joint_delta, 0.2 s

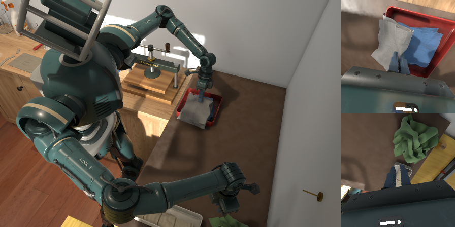R joints 88 25 -98 65 -87 82 8, 579 -166 169, -1 0 -100, 53 -85 0, 14. L joints 82 80 -105 104 98 -62 17, 380 370 101, 0 -26 -97, 5 96 -26, 4. Torso joints 496. Base. Camera 529 -540 1017, -21 63 -75, 95 33 1

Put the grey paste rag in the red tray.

R501501501500501501500500 L491506489446562516417503 B500500500
